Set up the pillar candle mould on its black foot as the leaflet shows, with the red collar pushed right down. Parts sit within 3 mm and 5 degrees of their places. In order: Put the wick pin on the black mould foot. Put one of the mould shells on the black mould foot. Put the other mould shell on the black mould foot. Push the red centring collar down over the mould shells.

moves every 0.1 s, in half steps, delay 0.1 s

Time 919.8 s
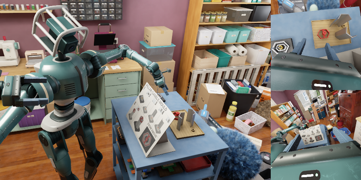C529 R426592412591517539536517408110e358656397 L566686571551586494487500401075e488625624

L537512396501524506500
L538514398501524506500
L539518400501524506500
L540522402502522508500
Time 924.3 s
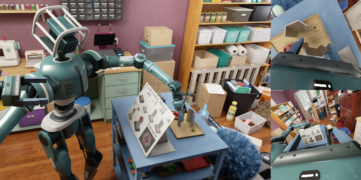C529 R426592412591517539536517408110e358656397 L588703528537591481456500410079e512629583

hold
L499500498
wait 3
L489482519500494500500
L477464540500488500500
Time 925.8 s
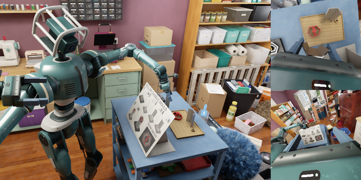C529 R426592412591517539536517408110e358656397 L566686566542591495491499400079e491624621

L450478605501474502500
L451482607501474502500
L452488609501474502500
L455494612500474500500
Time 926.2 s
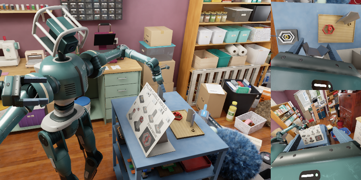C529 R426592412591517539536517408110e358656397 L555682587542591503509499400079e474632634

L463504613502474499500
L470514614503474501500e434544524
L483530610501480502500e444536518
L495548602500486500500e457524512
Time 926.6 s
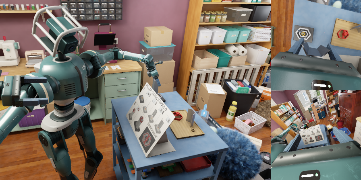C529 R426592412591517539536517408110e358656397 L549684611541591510526499404079e460640640

L513568584e478508506
L530576563e508494498
L534566539e522490494
L527546520
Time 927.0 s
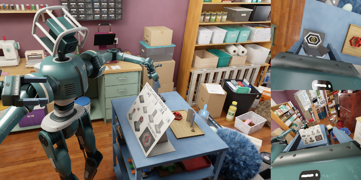C529 R426592412591517539536517408110e358656397 L553699625540591512529500404079e460640640

L517522508
hold
L499498498
hold
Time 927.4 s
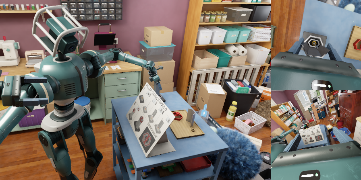C529 R426592412591517539536517408110e358656397 L555702626540591512529500404079e461640639

L500500500
L500506500
L499514498
L499518498
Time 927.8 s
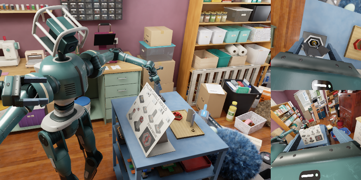C529 R426592412591517539536517408110e358656397 L555704626540591512529500404079e462639639

L500518500e506488499
L500516500e508486498
L500516500e508488498
L500510500
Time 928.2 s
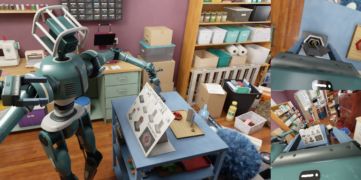C529 R426592412591517539536517408110e358656397 L555707626540591512529499404079e463637639

hold
hold
L500502500500500500519
hold
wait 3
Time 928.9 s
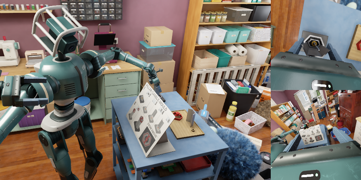C529 R426592412591517539536517408110e358656397 L555708626540591512529499404080e463637639

hold
hold
hold
L497496499
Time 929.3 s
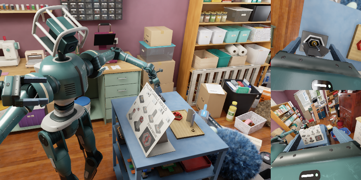C529 R426592412591517539536517408110e358656397 L555708626540591512529499404098e463637639

L492478497
L485456496
L482442495
L483434492
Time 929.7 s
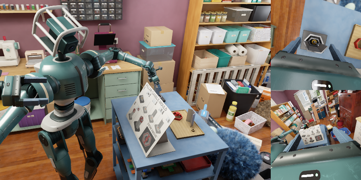C529 R426592412591517539536517408110e358656397 L553700625541591512529499404098e459638640

L494422483
L510414469
L530422446500504500500
L545440426501510497460
